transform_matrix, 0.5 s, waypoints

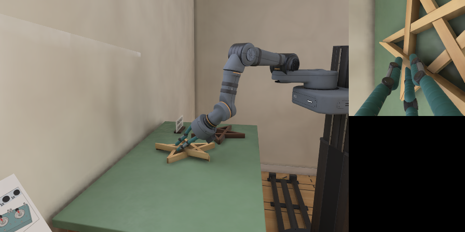R 709 14 43, 61 -43 -67, -77 -51 -38, 19. Base. Camera 768 1199 486, -3 -97 -24, -100 4 -3
matrix: 0.171 -0.773 0.611 0.709 -0.749 -0.505 -0.429 0.014 0.640 -0.384 -0.665 0.043; gripper: 0.019
base: 0.000 0.000 0.000

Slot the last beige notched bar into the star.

matrix: 0.177 -0.768 0.616 0.708 -0.747 -0.512 -0.424 0.014 0.641 -0.385 -0.664 0.032; gripper: 0.000
